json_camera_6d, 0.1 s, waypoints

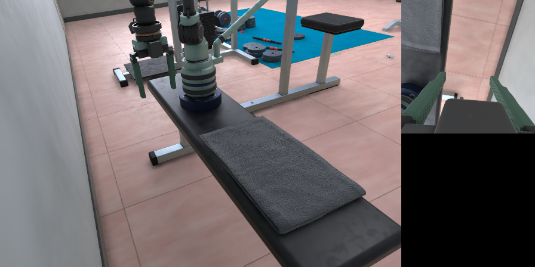R -117 -124 755, 8 83 56, -86 34 -38, 80. Camera 989, -8 -83 -56
{"arm": {"position": [-0.117, -0.124, 0.755], "rotation": [0.500, 0.452, -0.739, -0.863, 0.335, -0.379], "gripper": 0.080}}

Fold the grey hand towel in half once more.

{"arm": {"position": [-0.117, -0.124, 0.755], "rotation": [0.500, 0.452, -0.739, -0.863, 0.335, -0.379], "gripper": 0.076}}
